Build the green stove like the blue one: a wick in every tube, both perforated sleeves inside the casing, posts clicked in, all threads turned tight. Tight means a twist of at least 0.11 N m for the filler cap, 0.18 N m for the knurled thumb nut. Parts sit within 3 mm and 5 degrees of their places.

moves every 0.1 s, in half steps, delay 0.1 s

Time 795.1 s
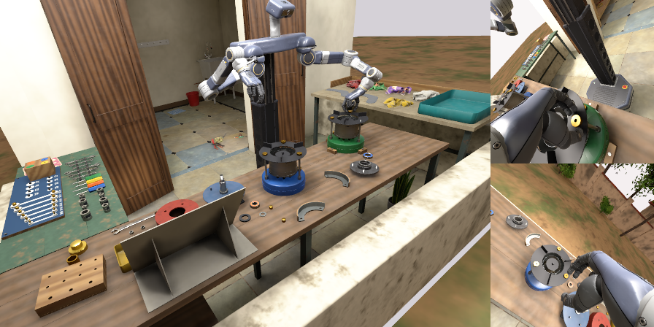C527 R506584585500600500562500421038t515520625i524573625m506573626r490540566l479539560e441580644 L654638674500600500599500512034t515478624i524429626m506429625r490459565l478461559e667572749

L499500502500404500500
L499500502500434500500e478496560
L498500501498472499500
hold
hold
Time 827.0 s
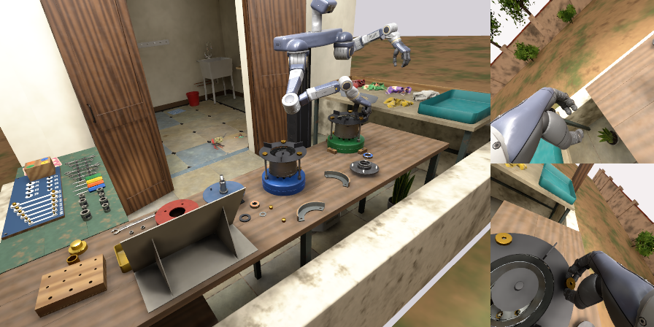C527 R656637634501600499600500508017t513530624i524561625m506562625r490543556l478542551e555607633 L743585718500600500450500587038t515480624i524427626m506427626r490460566l479461560e704558810

R498506499
Rt503512497
hold
R498500501
hold
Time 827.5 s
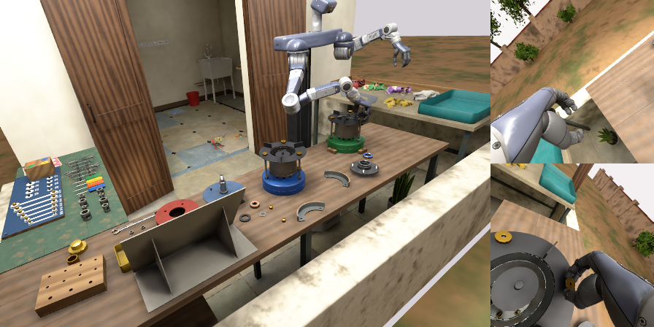C527 R656638634500600499600500508017t514529624i524561625m506562625r490543556l478542551e555608633 L743585718500600500450500587038t515480624i524427626m506427626r490460566l479461560e704558810

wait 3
R499498504
hold
hold
R499500502
R499504502500506500500
R499504502500540500500
R499504502500578500500
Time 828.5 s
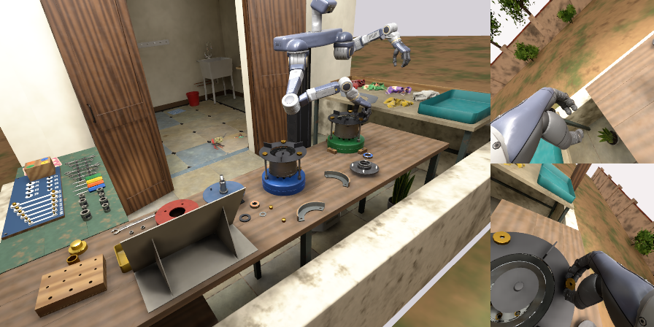C527 R656638634500600499600500496017t514529624i524560625m506561625r490543556l478542551e555609635 L742585718500600500450500587038t515480624i524427626m506427626r490460566l479461560e704558810

R499504502500596500500
R499502502500600500500
R500502500500600500500
R500502500498594499500t504513497e574524516
R499502502498560499500
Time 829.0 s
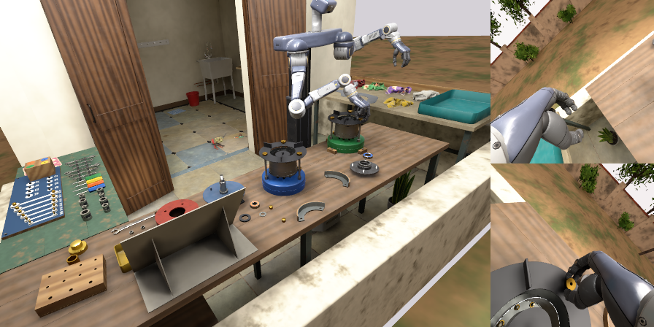C527 R656638634500600499560500420017t513529624i524560625m506562625r490543556l478542551e569620643 L743585718500600500450500587038t515480624i524427626m506427626r490460566l479461560e704558810

hold
R498502501500504500500
Rt505514497
Rt504510497i499495498m500496498
Rt501503499i500498499m500498499
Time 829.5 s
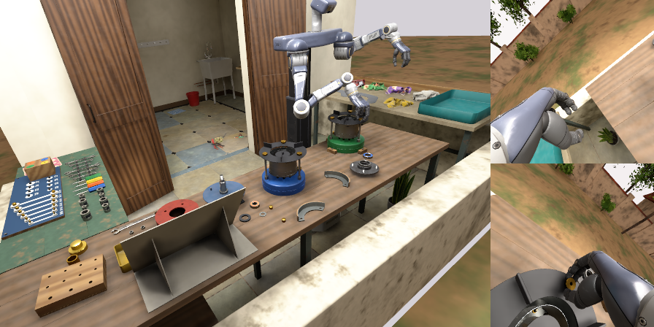C527 R656638634500600499552499415018t513529624i524561625m506562625r490543556l478542551e571620643 L743585718500600500450500587038t515480624i524427626m506427626r490460566l479461560e704558810

Rt499499500i500501500m500501500
R499502502t500498500i500502500m500502500
Rt500497500i500503500m500503500
Rt500496500i500504500m500504500
Rt501497500i500506500m500505500r500498503l500498504
Rr500499503l500499503
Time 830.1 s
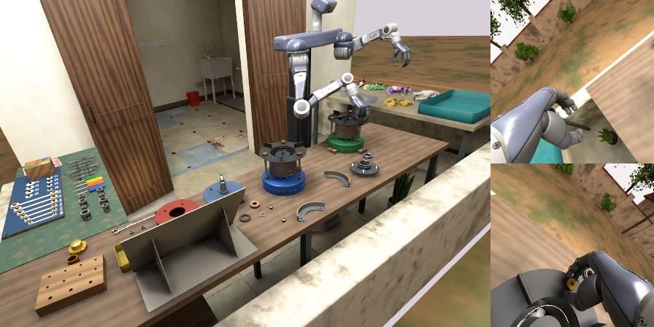C527 R656639634500600499552499415028t513524624i524566625m506568625r490543557l478541552e571620643 L743585718500600500450500587038t515480624i524427626m506427626r490460566l479461560e704558810

Rt502500500r500498506l501498506
Rr500499504l501500503
Ri499501500l500500503
R496490501r500500502l500500502
R496480501r500500502
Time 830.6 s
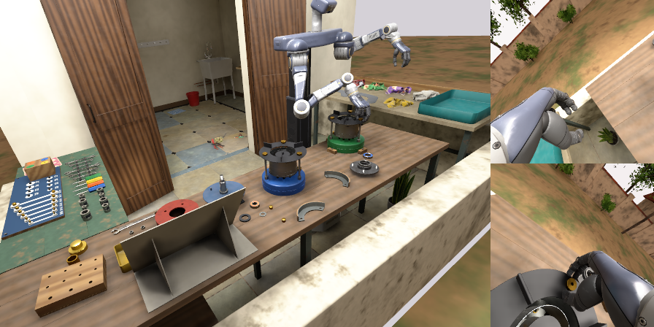C527 R656638634500600499552499415030t515524624i524569625m506570625r490541563l478540557e572620643 L743585718500600500450500587038t515480624i524427626m506427626r490460566l479461560e704558810

R496476501502500501500r500500502
R496476499r500500502l501500501
hold
Rl500499501
R496498501l500499501
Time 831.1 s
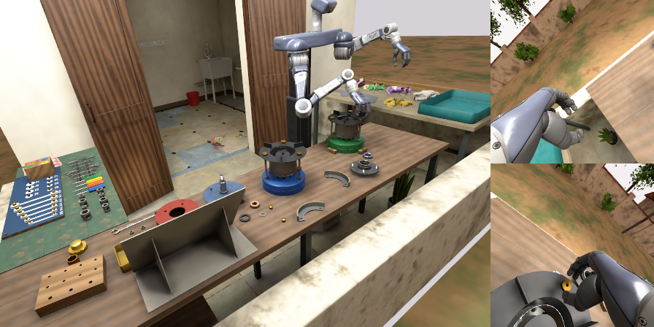C527 R656634634499600500552500415030t515524624i523569625m506570625r490541566l478539560e573619641 L743585718500600500450500587038t515480624i524427626m506427626r490460566l479461560e704558810

hold
R498498499501494498500t500504500i500497500m500497500
R498500499501456498500t500512500i500489500m500489500e458494495
R496500501500414500500m500489500
R494500498500396500500t500502500i501500500m500499500
R496498499501392498500t501506498i500498499m500498499r500500499l500500499
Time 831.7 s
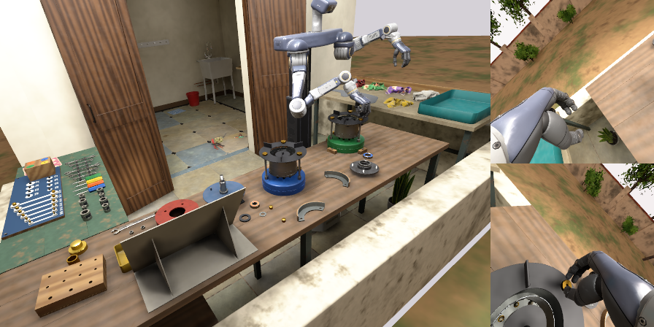C527 R656634634499600500588501452011t515534624i524561625m506560625r490541566l479539560e562616639 L743585718500600500450500587038t515480624i524427626m506427626r490460566l479461560e704558810

R496498499502390499500t500500499i500499500m500499500r500499500l501500500
R498498499502390499500t501505498i499496499m500496499r500500499l500500499
R500498500501392498500t501508498i499495499m500495499r500500497l501500497
R500498500501392498500t501511497i499495499m500495498
R498496499501390498500r500500497l501501497
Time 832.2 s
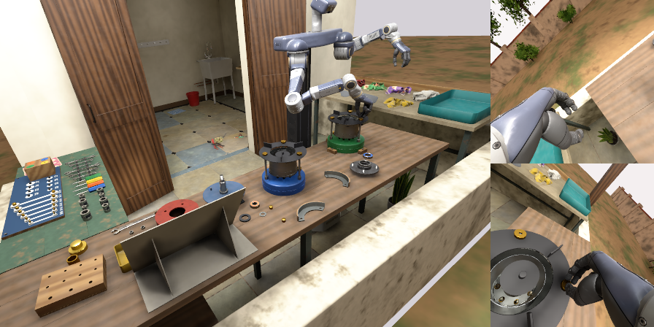C527 R655634633499600500587501549000t516543621i523556624m506556623r490540563l479539557e562603628 L743585718500600500450500587038t515480624i524427626m506427626r490460566l479461560e704558810

R498496501502390499500t499493503i501501502m500502502r500500503l500500503e575450460
R499498502502392499500t499494502i501502500m500502501l500500503
R499500502501392498500t499492503i501502501m500503502l500500503
R499502502500392500500t500497501i500501500m500501501e597452486
R498504501500400500500m500500501e589446491
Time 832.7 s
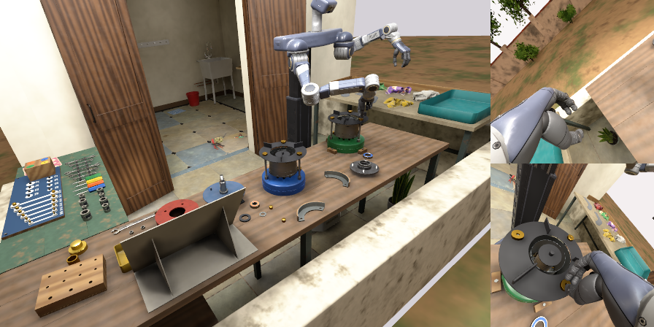C527 R656634633500600500504500600006t515537624i524558625m506558625r490540566l479539560e585591621 L743585718500600500450500587038t515480624i524427626m506427626r490460566l479461560e704558810

R498512501500436500500i500499500e555460496
R498518499500484500500e513486499
R496516499498542499500e462512496
R495514497498588499500e419536499
R495514497500608500500e399556512
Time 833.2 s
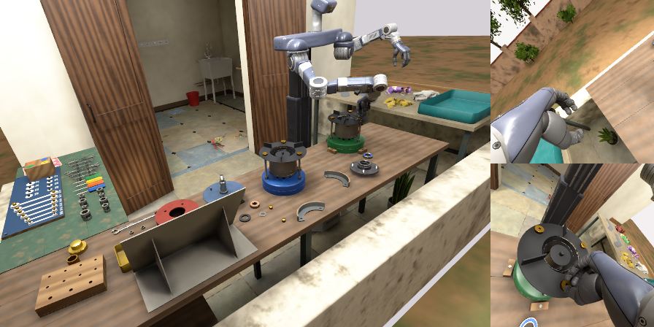C527 R656635634500600500507500600006t515535624i524556625m506556624r490540566l479539560e584588620 L742585719500600499450500587038t515480624i524427626m506427626r490460566l479461560e704558810

R495514497500612500500t500502500m501502502
R494514498499612502500
R494514498499610502500t501502500m501503502
R494514500500608500500i500502501m500503503e421542539
R494514500500608500500t502503500
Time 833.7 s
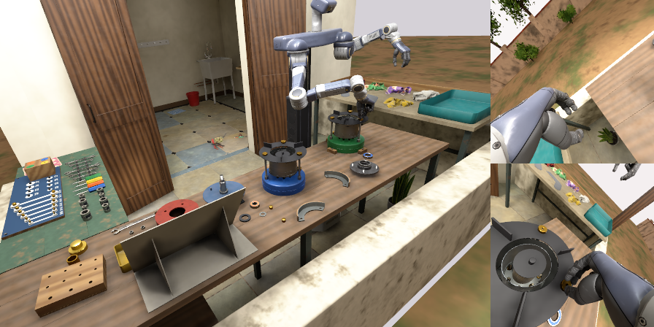C527 R656635633500600499588501548006t514536625i524556625m506556624r490540566l479539560e560601627 L743585718500600500450500587038t515480624i524427626m506427626r490460566l479461560e704558810

R493514502502606501500
R495514503502606501500
R497516505502608501500
R497514505502610501500t502502499m501503503
R497514505502610499500
